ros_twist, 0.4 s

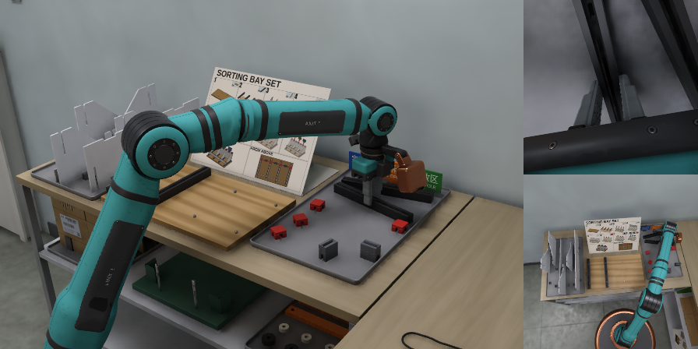R 722 -503 34, 0 0 -100, 92 -39 0, 23. Base. Camera -685 -935 827, 79 42 -44, 45 -89 -5

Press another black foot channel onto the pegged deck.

twist: {linear: {x: 0.000, y: -0.002, z: 0.108}, angular: {x: 0.00, y: 0.00, z: 0.00}}
gripper: {position: 0.000}
cmd_vel: {linear: {x: 0.000, y: 0.000}, angular: {z: 0.000}}
